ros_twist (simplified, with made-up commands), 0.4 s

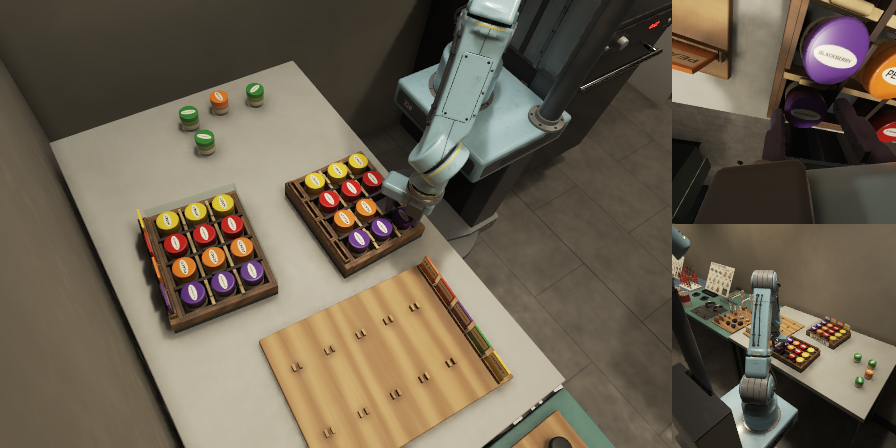R 427 259 66, -1 1 -100, 45 -89 -1, 50. Base. Camera 914 581 861, -36 -41 -84, -83 55 9

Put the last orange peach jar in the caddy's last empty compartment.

twist: {linear: {x: 0.035, y: -0.088, z: 0.060}, angular: {x: 0.00, y: 0.00, z: -0.23}}
gripper: {position: 0.049}
cmd_vel: {linear: {x: 0.000, y: 0.000}, angular: {z: 0.000}}
